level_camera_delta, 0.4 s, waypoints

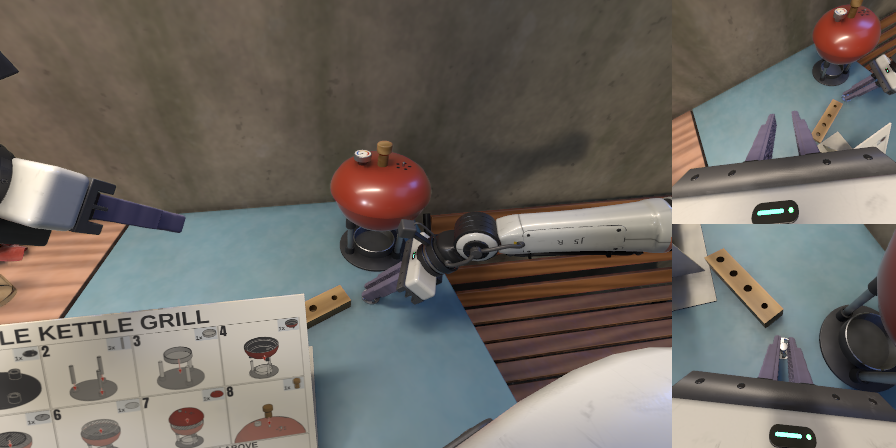R 76 495 360, -55 81 19, 33 0 95, 13. L -238 232 285, 21 75 63, 95 0 -31, 30. Base. Head -27 40. Camera 516, 0 64 77, 100 0 0

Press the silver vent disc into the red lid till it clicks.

R503356497500501501487 L500500500 B500500500 E500500
